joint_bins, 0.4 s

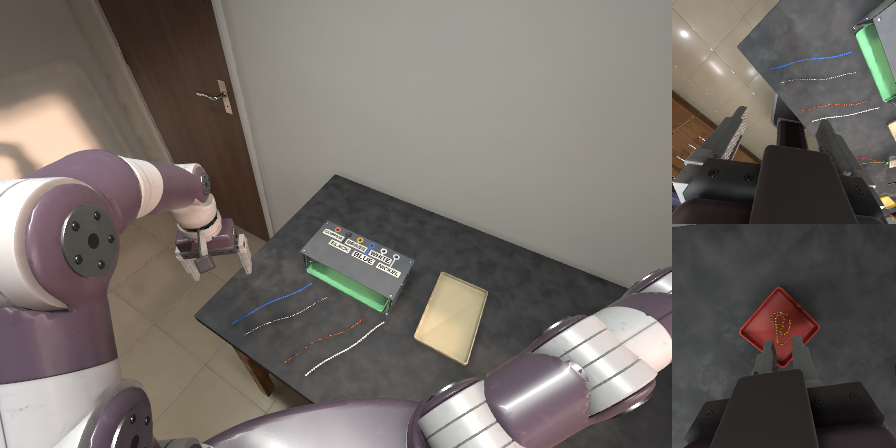R joints 74 65 8 54 0 33 -33, 229 -787 916, 10 -33 -94, -67 -72 18, 24. L joints -4 9 17 102 0 51 4, 420 160 1101, 0 0 -100, 0 -100 0, 94. Torso joints 760. Base. Camera 20 -16 1635, 67 -10 -74, -16 -99 0

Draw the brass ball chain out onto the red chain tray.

128 83 136 164 128 128 128 65 127 128 128 128 128 128 129 255 128 128 128 128
